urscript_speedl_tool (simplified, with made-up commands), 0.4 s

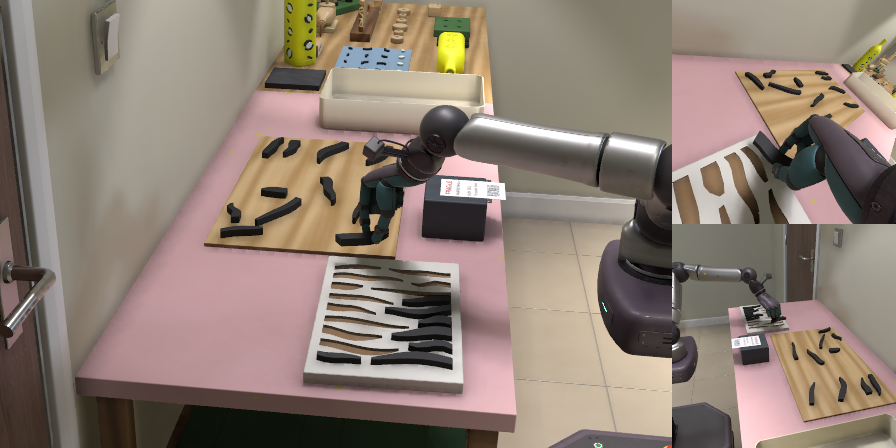R 72 700 1469, -15 98 -8, -47 0 88, 7, tips 15 31 124, 15 62 125, 7 45 63, -10 43 56, -22 41 51. Base. Camera 774, 1 42 91, 100 -2 0

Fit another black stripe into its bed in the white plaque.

speedl(in_tool([0.113, -0.201, 0.028, -0.09, 0.01, 0.55]), a=5)
rq_move(255)
set_thumb([0.000, 0.000, 0.000])
set_index([0.000, 0.000, 0.000])
set_middle([0.000, 0.000, 0.000])
set_ring([0.000, 0.000, 0.000])
set_little([0.000, 0.000, 0.000])
set_base([0.000, 0.000, 0.000])
